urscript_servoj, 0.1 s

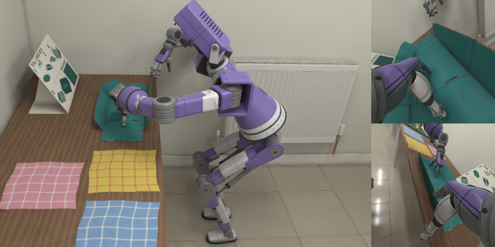R joints -34 72 86 133 109 -69 -22, 354 -315 111, 1 0 -100, 68 74 1, 96, tips 15 -13 123, 21 105 125, 4 106 125, -13 107 121. L joints 126 28 -99 83 117 -52 -47, 555 -7 13, 1 -1 -100, 0 100 -1, 73, tips 15 15 122, 15 -104 124, 6 -43 74, -10 -40 66. Torso joints 267. Base. Camera 470 1662 1051, -11 -84 -54, -99 9 6
servoj([-0.5996, 1.2646, 1.4938, 2.3159, 1.9010, -1.2122, -0.3873]) # right
rq_move(0) # right
set_thumb([0.015, -0.013, 0.123]) # right
set_index([0.021, 0.105, 0.125]) # right
set_middle([0.004, 0.106, 0.125]) # right
set_ring([-0.013, 0.107, 0.121]) # right
servoj([2.1968, 0.4938, -1.7241, 1.4486, 2.0478, -0.9066, -0.8165]) # left
rq_move(60) # left
set_thumb([0.015, 0.015, 0.122]) # left
set_index([0.015, -0.104, 0.124]) # left
set_middle([0.006, -0.043, 0.074]) # left
set_ring([-0.010, -0.040, 0.066]) # left
set_torso([0.267])
set_base([0.000, 0.000, 0.0000])

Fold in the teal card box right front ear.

servoj([-0.6310, 1.2092, 1.3969, 2.3521, 1.8374, -1.1393, -0.4419]) # right
set_index([0.021, 0.106, 0.124]) # right
set_ring([-0.013, 0.106, 0.121]) # right
servoj([2.1799, 0.4863, -1.7369, 1.4356, 2.0383, -0.9029, -0.8249]) # left
rq_move(100) # left
set_thumb([0.014, 0.007, 0.123]) # left
set_index([0.016, -0.091, 0.127]) # left
set_ring([-0.010, -0.041, 0.065]) # left
set_base([0.000, 0.000, 0.0002])
